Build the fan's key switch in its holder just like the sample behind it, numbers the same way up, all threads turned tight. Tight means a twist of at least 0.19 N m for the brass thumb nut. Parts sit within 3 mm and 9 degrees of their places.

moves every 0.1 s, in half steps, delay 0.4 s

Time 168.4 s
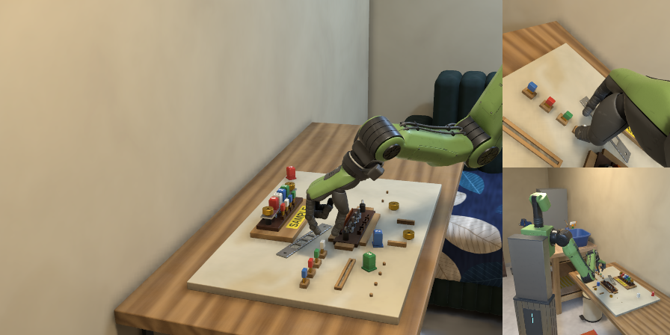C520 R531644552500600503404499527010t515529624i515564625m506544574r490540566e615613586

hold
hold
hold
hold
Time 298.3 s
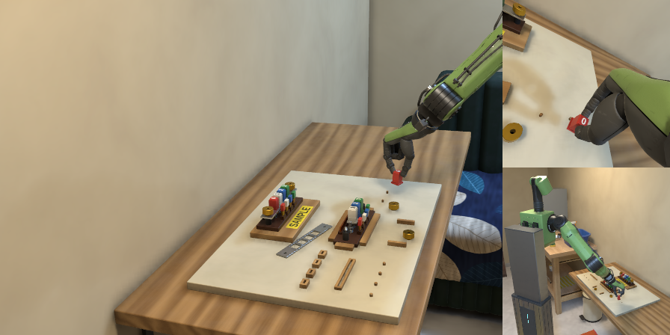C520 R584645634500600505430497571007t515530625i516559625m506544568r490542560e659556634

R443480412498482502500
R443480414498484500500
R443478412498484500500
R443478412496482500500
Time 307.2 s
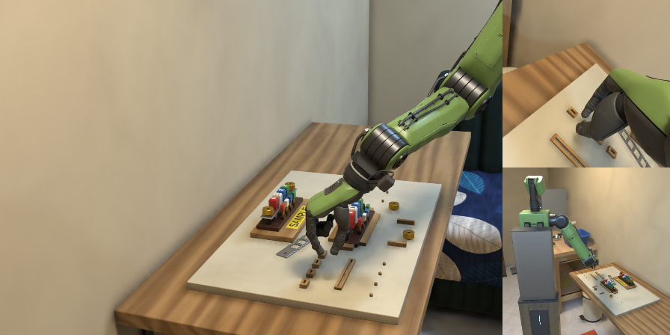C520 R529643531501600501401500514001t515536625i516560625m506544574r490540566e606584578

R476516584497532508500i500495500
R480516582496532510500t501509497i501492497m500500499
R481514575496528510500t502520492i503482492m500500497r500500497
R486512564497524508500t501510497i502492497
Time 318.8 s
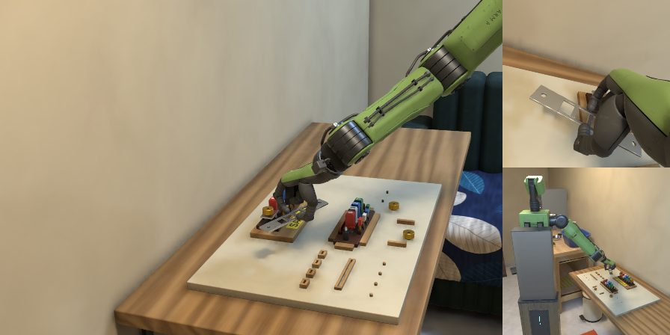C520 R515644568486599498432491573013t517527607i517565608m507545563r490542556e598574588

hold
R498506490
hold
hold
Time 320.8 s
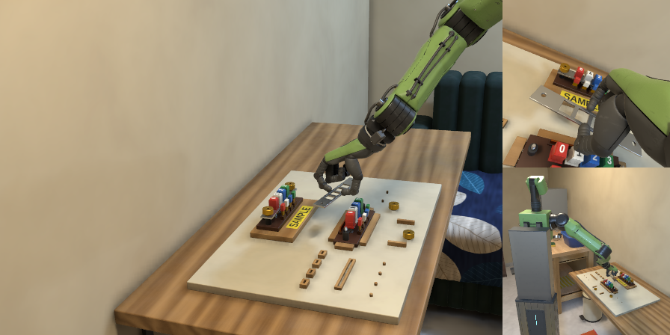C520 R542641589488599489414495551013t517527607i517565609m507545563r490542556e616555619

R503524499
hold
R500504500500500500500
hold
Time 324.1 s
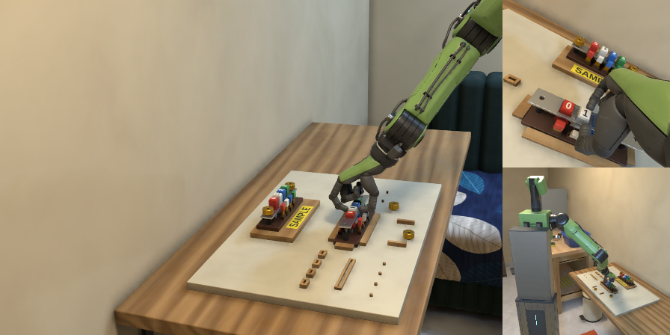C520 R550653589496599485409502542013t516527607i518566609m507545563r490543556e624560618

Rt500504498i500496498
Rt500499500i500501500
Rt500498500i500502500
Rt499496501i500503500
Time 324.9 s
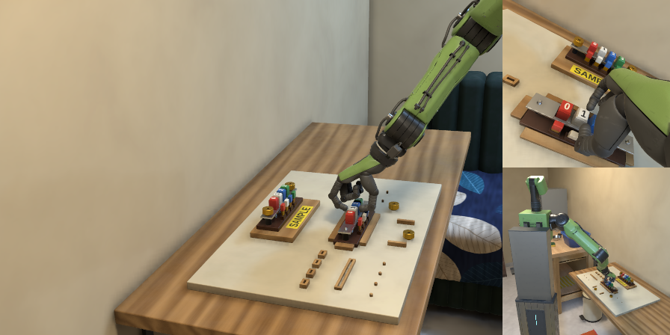C520 R550652589496599485409502542015t516526607i518567609m507545563r490543556e623559618

R502496501m500500505r500499504
R502486501m500499504r500498504
R501470498504498500500
R499456497509492500500
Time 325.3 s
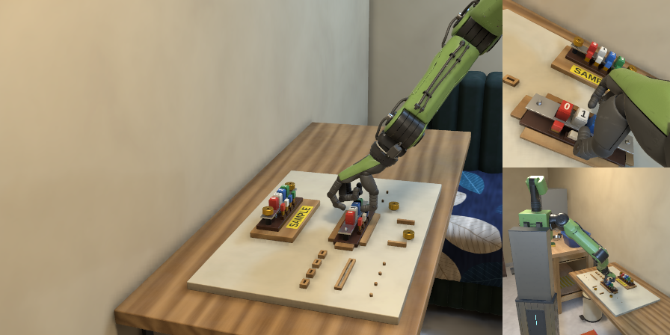C520 R550652589496599485409502542020t516523606i517571608m507544569r490542561e623559618

R502462496507492499500
hold
hold
hold
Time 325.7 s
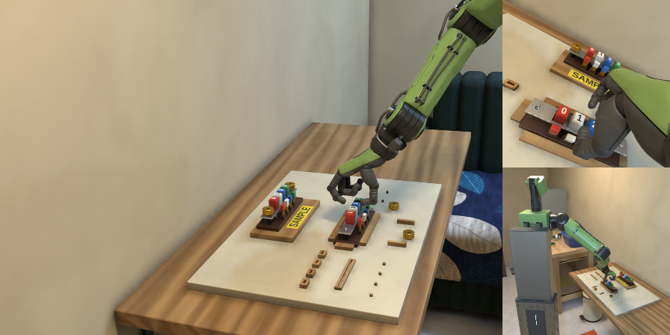C520 R550647589496599487409501541019t517523606i517571608m507543574r490540566e621555620

R500502500
Rt501499502i500501503
Rt501494510i498509511
Rt501482517i498522517
Rt499473515i499529512
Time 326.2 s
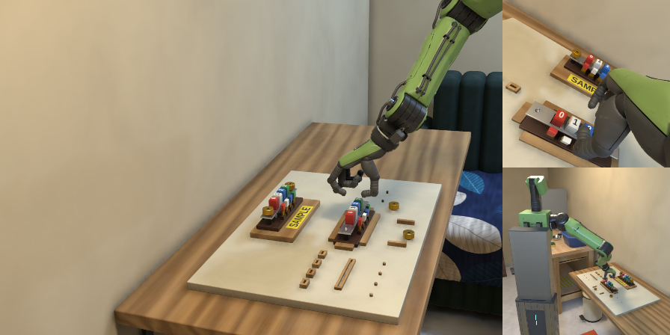C520 R551643589496599489408501538019t517523606i517571608m507543574r490540566e617549623

Rt500473507i501523504
Rt499482500
Rt498492499i500504499
Rt498497499
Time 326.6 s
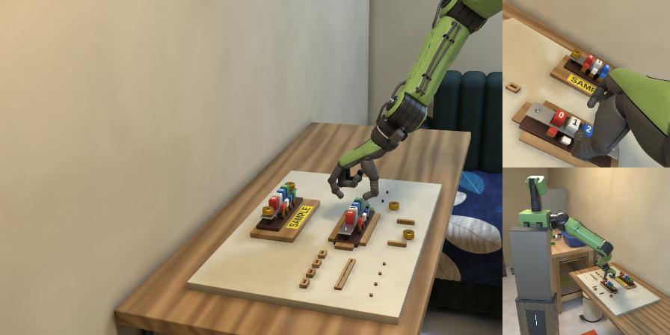C520 R551643589496599489408501538031t518516616i515582620m507543574r490540566e617548623

Rt499501500i500499500
R512506512503508499500t500513501i500491501
R535512530506520496500t500515501i500487501
R551514544507530494500i500485501
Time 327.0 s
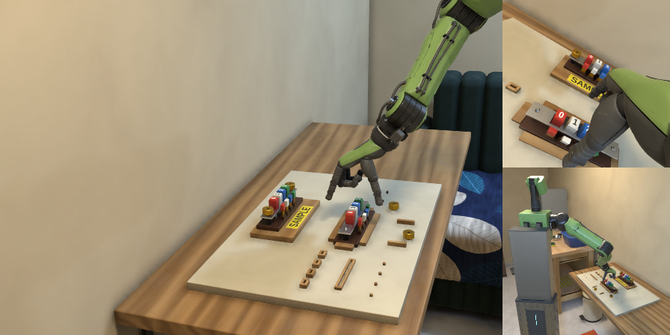C520 R551643589496599489407501538070t516489623i515605624m507543574r490540566e617548623

R557514549509534495500i500486500
R557516549511534496500i500487500
R558516547510534498500t500502498i500488500
R558516547509536500500t500510499i500495500
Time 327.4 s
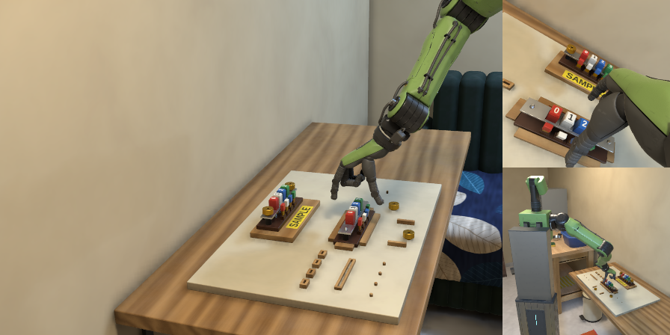C520 R554644592497600491410501544058t515497624i515596625m507543574r490540566e618548623

R559516545509536500500t500512500i500495500
R558516543509534500500t500512500i500496500
R554514541508532501500t500502500i500496500
R540512528506522501500t500511499i501486498m500500498r500501498
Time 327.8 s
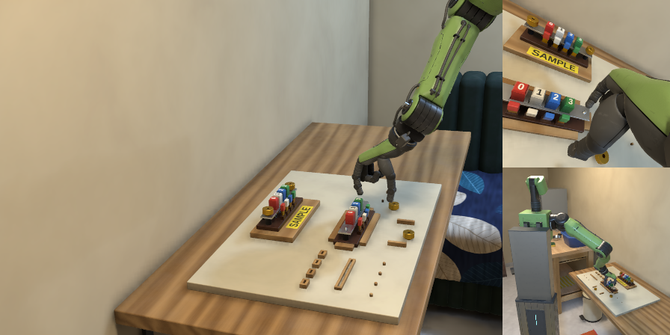C520 R565646603499600498424501565042t515504624i515580625m507543574r490540566e623548625

R519510511504510500500t500503500i500499500m500500501r500500501
R506508501t500500501i500501500r500500501
R503506497500500500500t500499501i499506501
hold
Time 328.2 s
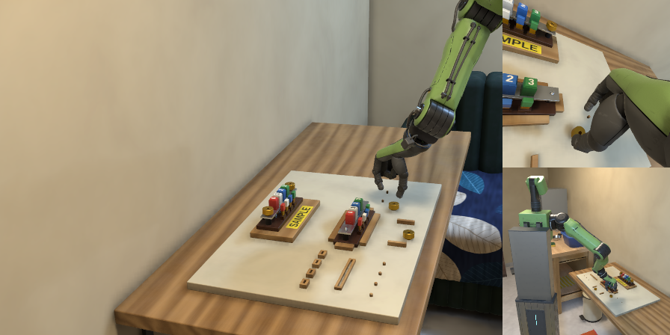C520 R577648613499600504444496583027t515517624i515574625m507543574r490540566e629549625

hold
R503522499497502501500
R503548497491508500500
R503556497491508500500
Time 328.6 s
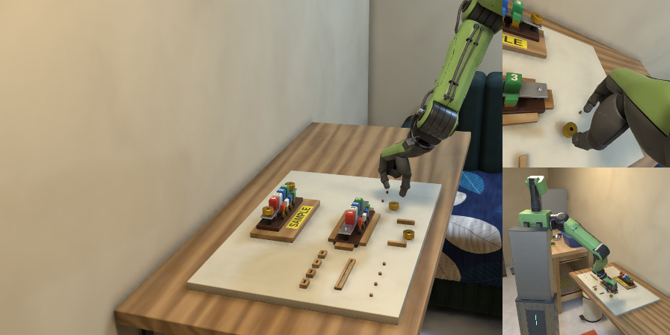C520 R579648615499600506448494585024t515519625i515572625m507543575r490540566e630549625

R503548497494504499500
R503532499498502499500
hold
R503506499500500500500
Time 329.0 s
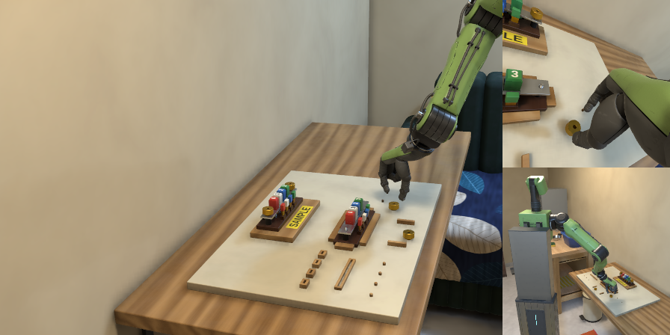C520 R579653615499600503450497586023t515520625i515573625m507543575r490540566e632553623

R503504497
R503506497
hold
Rt500507500i500495500
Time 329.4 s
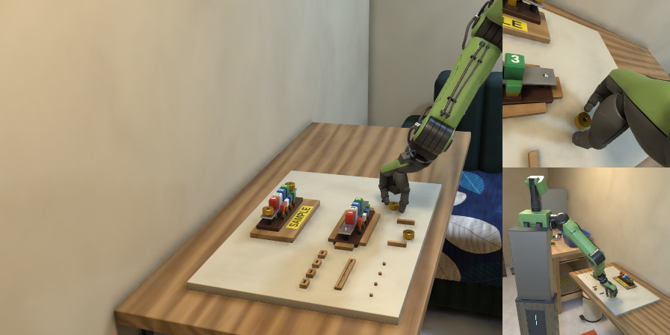C520 R579659615500600500452500588023t515520625i515573625m507543575r490540566e634559620

hold
Rt500507500i500495500
Rt500506500i500495500
Rt499506500i500495500
Ri500495500
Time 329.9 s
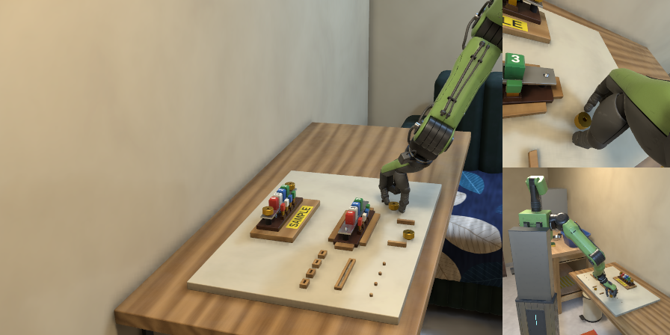C520 R579659615500600500452500588021t515521625i515572625m507543575r490540566e635559620

Rt500503499i500497499
Rt501507498i501492498m500500498r500500498
Rt502512496i502489496m500500497r500500497
Ri502488497m500500497
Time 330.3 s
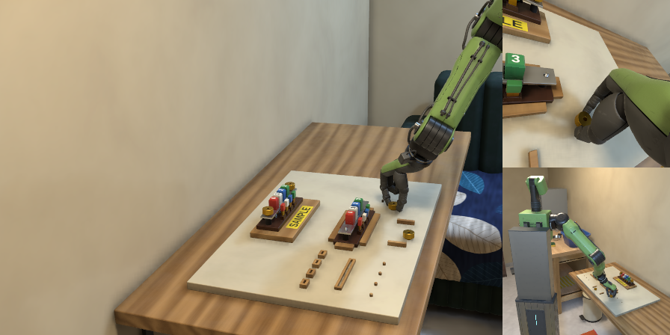C520 R579659615500600500452500588011t515529625i515566626m507543575r490540566e635559620

Rt501513496m500500497r500500497
Ri502488497m500500497r500500497
R503502497t499508498i501491498m500500497
R503490497502496501500t499505499i501493499m500500497r500501497
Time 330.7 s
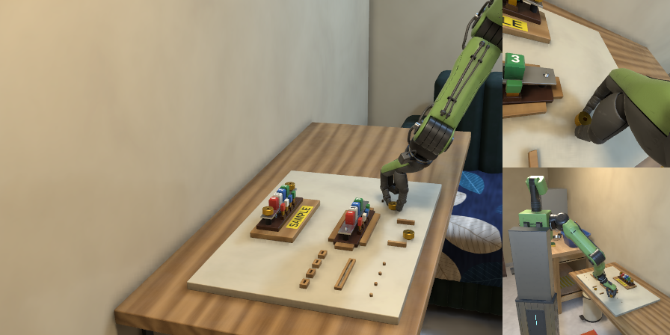C520 R579659615500600500452500588009t515530625i515565625m507543573r490540565e635559620

R503474499504494500500m500500497
R501456498508494501500i501493498
R504450495510496502500m500501499r500501500
R504470495
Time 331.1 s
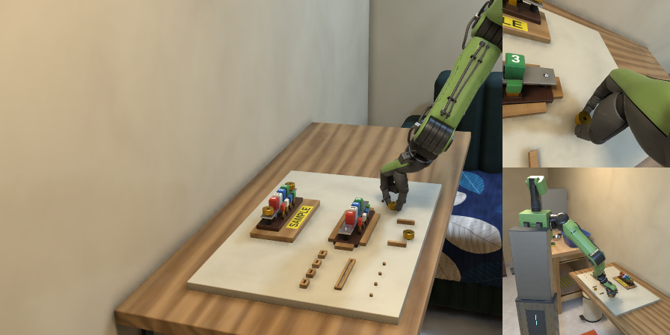C520 R579659614500600500452500588008t516531624i515565626m507543569r490540561e635558620

R503494497t500508498i501493498
Rt500509498i501492498m500500499r500500499
Rt500510497i501491497m500500498r500501498
Rt500511497i501489497m500500497
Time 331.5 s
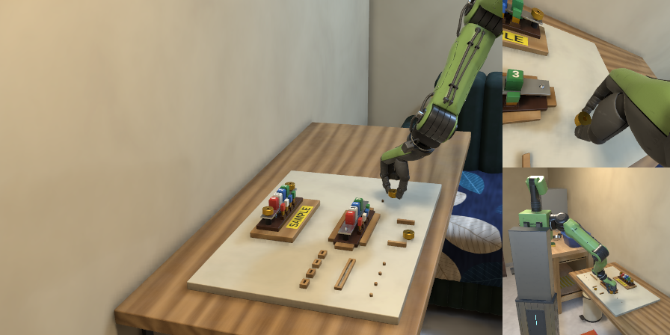C520 R579649615499600505448495585009t515530625i515565626m507544567r490541559e630550625

Rt501512497i502488497r500501498
R503506497m500501498
R505508498
Rr500500499
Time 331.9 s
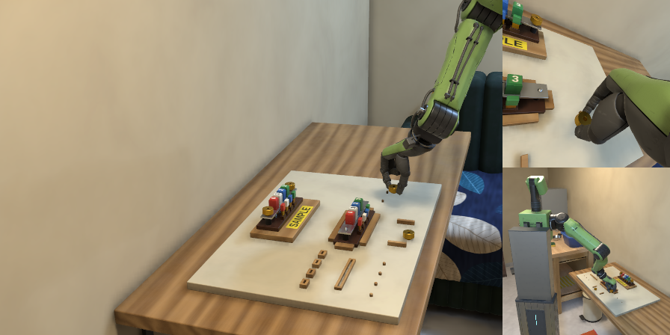C520 R579648614499600506448494585009t515530625i515565625m507544566r490542558e630549625

R503506497
hold
hold
B500500506
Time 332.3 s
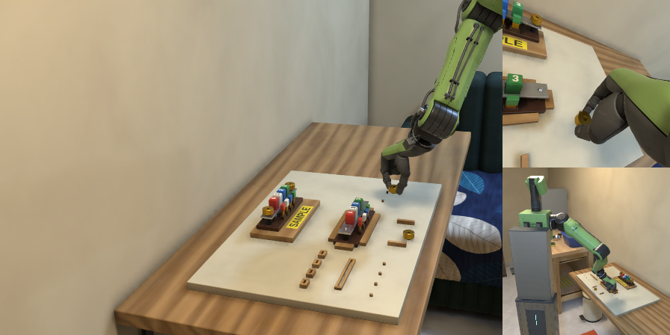C520 R579648614499600506448494585009t516531625i516565625m507545563r490543556e630549625

B500500520
B500500534
B500500538
R502506496t500510497i501489497 B500500527
Rt499505499i500494499m500499501r500500501
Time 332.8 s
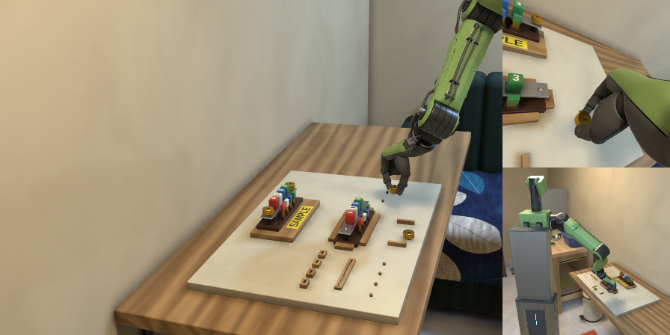C520 R579648614499600506448494585009t516531625i516565626m507545563r490543556e630549625

R506506501t500505499m500499502r500499502
Rm500499503r500499503
hold
hold
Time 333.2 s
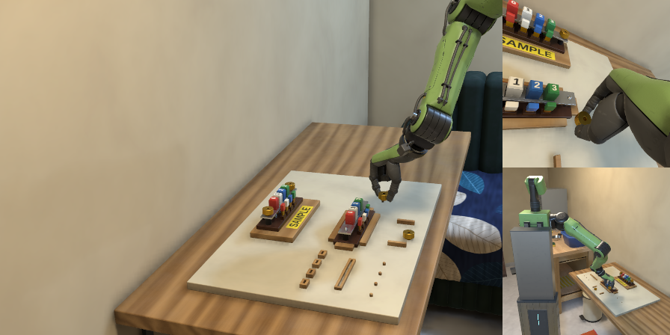C520 R570648604498600506440494580009t516531625i515565625m507545563r490543556e620549620

hold
R491496483502486497500
R477486471504470493500
R468480459505458491500
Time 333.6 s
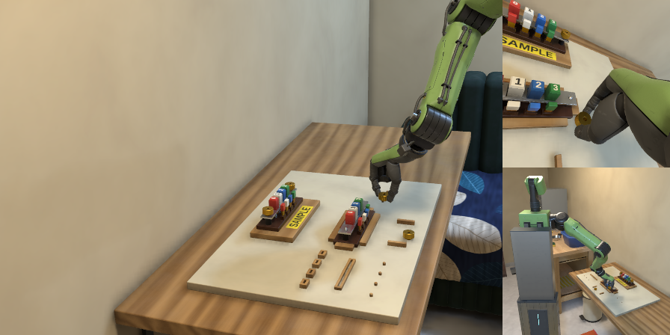C520 R571648604498600506440494580010t516530625i515565626m507544565r490542558e620549620

R463480452505452491500
R460480444503448490500
R457484437502444492500
R454488431501442494500
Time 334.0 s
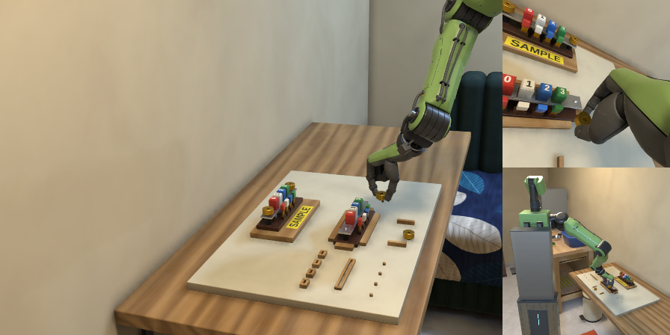C520 R568646601500600507432495573010t516530625i515565626m507544566r490542559e618548620

R450494429497442496500
R448502430493446501500
R449512435489452503500t499507498i501492498m499500501
R465524453488468505500t500509498m499500500
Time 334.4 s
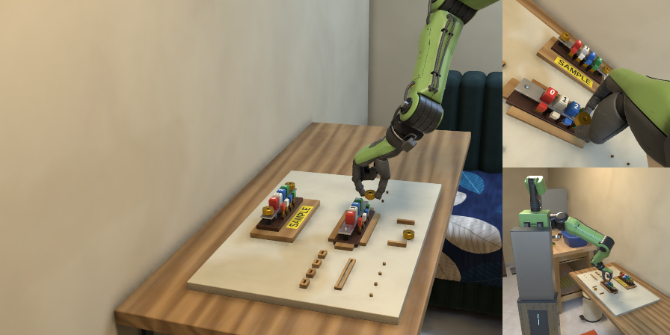C520 R559641590504599511409499542010t516530625i515565626m507544566r490542559e609543620

R479530472489484503500t500510497i502490497m500501499r500500499
R491522488492496502500t501511497i502489497m500501498r500501498
R496510495t500509497i501490497m500501498
Rt500505498i501494498m500500499
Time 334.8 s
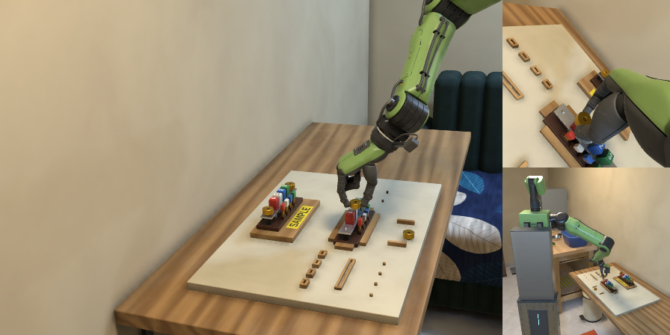C520 R549640575501600508400501503010t516530625i515565626m507544566r490542559e606546617

Rm500499501r500499501
Rt500506499m500499502
Rr500499502
R500500500
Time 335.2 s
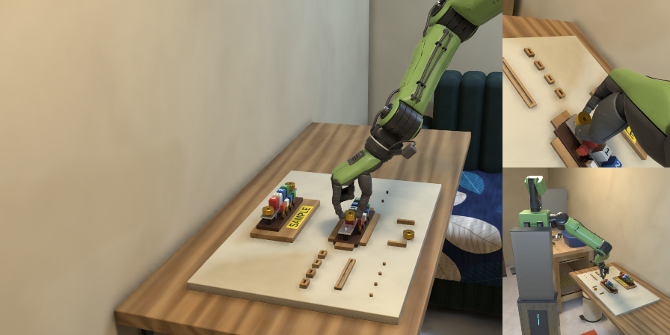C520 R546644571499600502400499496009t515531625i515565626m506545564r490543557e610552615

hold
hold
hold
R500506500
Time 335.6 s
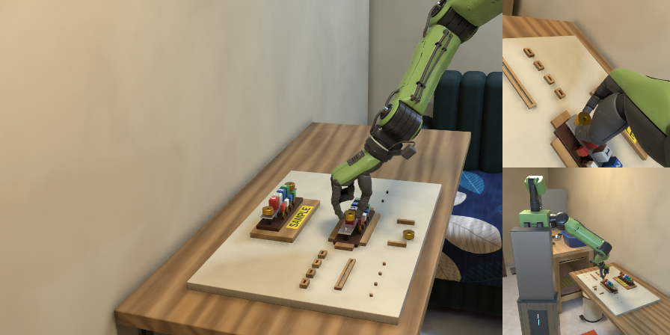C520 R546644571499600502400499496010t515530625i516565625m506544565r490542558e610552615

R500514500e491498504
R498522499e488506505
R498520499e488504505
Re491494504
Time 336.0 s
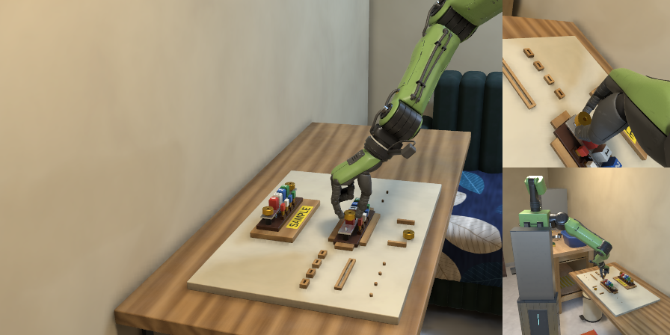C520 R546644571499600502400499497010t515530625i516565625m506544566r490542559e609552615

hold
hold
hold
hold
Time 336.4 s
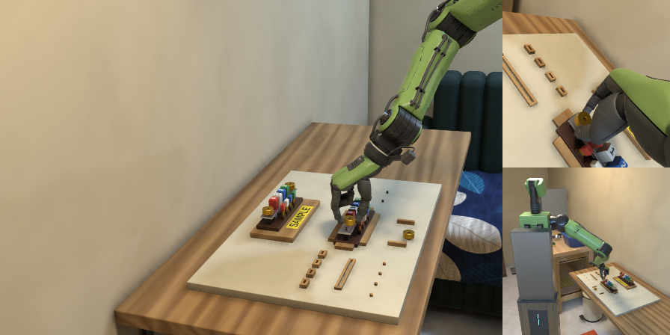C520 R546647571499600502400499497010t515530625i516565625m506544566r490542559e609555615

R496504500
R494506499
R496506500499500502500
R496506500
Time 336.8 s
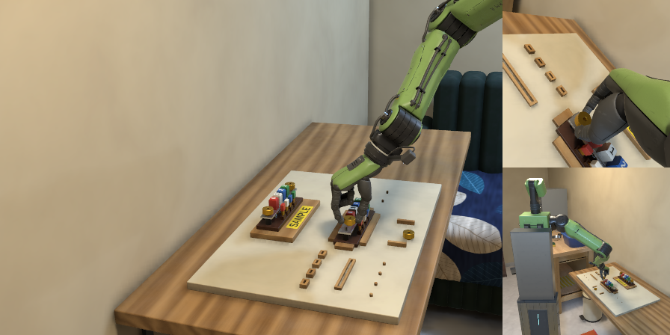C520 R546647571499600502400499497010t515530625i516565625m506544566r490542559e609555615

R497506501
R497508501
hold
R497506501t501507498i500494499m500500501
